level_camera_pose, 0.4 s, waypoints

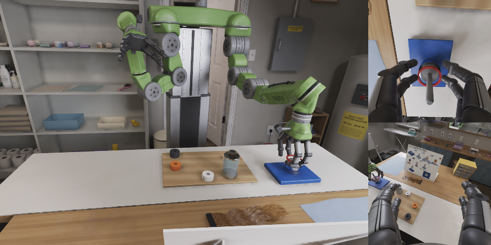R -142 57 739, 37 45 -81, -86 -15 -48, 126, tips 18 -74 147, 18 74 147, -18 74 147, -18 -74 147. L 407 394 647, 0 100 0, -14 0 99, 50, tips 18 33 146, 18 -33 147, -18 -33 147, -18 33 147. Base. Camera 468, 1 38 93, 100 -3 0
R465514435537545419414485452126t500500500i500500500m500500500r500500500 L602598412500600500486500599050t500500500i500500500m500500500r500500500 B500500500

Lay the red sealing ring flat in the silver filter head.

L602601412500600500486500599050m500505499r500494499
